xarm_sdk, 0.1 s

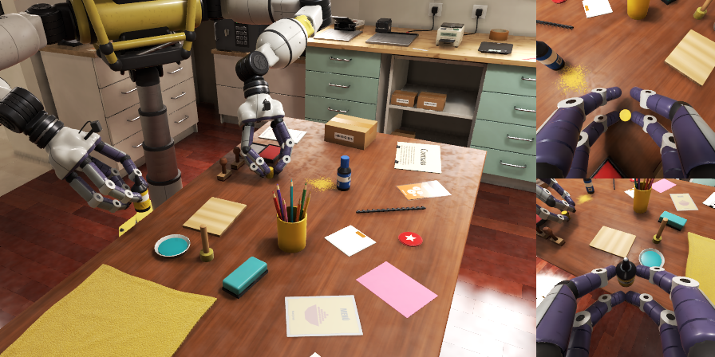R 916 -333 108, 36 58 -73, 85 -53 0, 35, tips 30 -29 235, 29 31 235, -29 11 229, -29 -12 229. L 886 117 42, 55 -15 -82, -26 -97 0, 16, tips 30 21 234, 29 -21 234, -29 -24 235, -29 23 235. Camera 1994 -514 739, -76 42 -50, 50 86 -3
right.set_servo_cartesian([916.1, -333.3, 108.0, 179.8, -42.9, 58.3])
right.set_gripper_position(146)
right.move_thumb(29.6, -29.0, 235.1)
right.move_index(29.5, 31.2, 235.2)
right.move_middle(-29.5, 10.7, 228.9)
right.move_ring(-29.5, -12.1, 229.2)
left.set_servo_cartesian([885.6, 117.2, 41.5, -179.7, -35.0, -15.3])
left.set_gripper_position(68)
left.move_thumb(29.6, 20.8, 234.2)
left.move_index(29.5, -21.1, 234.0)
left.move_middle(-29.5, -23.7, 235.4)
left.move_ring(-29.5, 23.5, 235.2)

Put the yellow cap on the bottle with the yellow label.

right.set_servo_cartesian([916.1, -333.3, 108.2, 179.8, -42.9, 58.3])
right.set_gripper_position(83)
right.move_thumb(29.6, -12.2, 229.2)
right.move_index(32.5, 7.9, 227.9)
right.move_middle(-29.5, 8.4, 227.7)
right.move_ring(-29.5, -9.8, 228.0)
left.set_servo_cartesian([885.9, 117.4, 40.1, -179.7, -35.1, -15.3])
left.set_gripper_position(72)
left.move_thumb(29.6, 21.8, 234.3)
left.move_index(29.5, -21.7, 234.2)
left.move_middle(-29.5, -18.6, 234.5)
left.move_ring(-29.5, 18.4, 233.7)
